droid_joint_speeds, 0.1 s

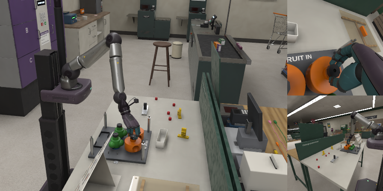R joints -2 52 -36 109 -45 -15 77, 515 -244 106, 0 0 -100, 74 -67 0, 24, tips 10 27 124, 25 65 125, 6 68 126, -10 42 56, -22 42 51. Torso joints 828. Base. Camera 724 -1582 964, -11 91 -40, 99 13 4

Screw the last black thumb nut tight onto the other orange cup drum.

[0.00, 0.00, 0.00, 0.00, 0.00, 0.00, 0.00, 0.91, 0.011, -0.002, -0.004, 0.000, 0.000, 0.000, 0.001, -0.009, -0.008, 0.000, 0.000, 0.000, 0.000, 0.000, 0.000, 0.000, 0.000, 0.000, 0.00]
